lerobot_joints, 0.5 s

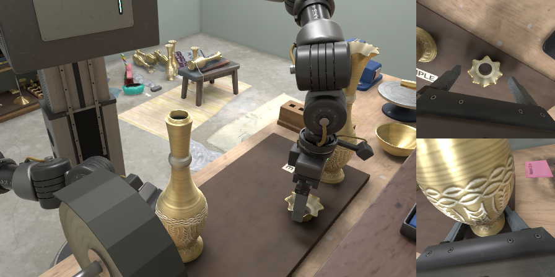R joints 11 10 -33 105 -14 -43 -159, 560 -19 34, 73 51 -45, 58 -82 0, 76. L joints 93 19 -117 67 -67 13 -11, 626 237 68, 0 0 -100, 50 -87 0, 106. Torso joints 823. Camera 984 -256 596, -68 47 -56, 56 83 2
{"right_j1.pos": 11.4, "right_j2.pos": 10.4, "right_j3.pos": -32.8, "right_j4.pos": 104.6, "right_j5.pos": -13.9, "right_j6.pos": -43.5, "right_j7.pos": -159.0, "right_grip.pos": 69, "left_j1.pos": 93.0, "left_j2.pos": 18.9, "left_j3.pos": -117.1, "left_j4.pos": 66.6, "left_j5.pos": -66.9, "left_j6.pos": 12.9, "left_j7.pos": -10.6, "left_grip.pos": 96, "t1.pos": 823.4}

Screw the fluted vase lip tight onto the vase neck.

{"right_j1.pos": 11.4, "right_j2.pos": 10.3, "right_j3.pos": -32.8, "right_j4.pos": 104.5, "right_j5.pos": -13.8, "right_j6.pos": -43.3, "right_j7.pos": -159.1, "right_grip.pos": 60, "left_j1.pos": 90.3, "left_j2.pos": 18.3, "left_j3.pos": -117.7, "left_j4.pos": 64.5, "left_j5.pos": -64.9, "left_j6.pos": 11.9, "left_j7.pos": -11.4, "left_grip.pos": 96, "t1.pos": 823.4}
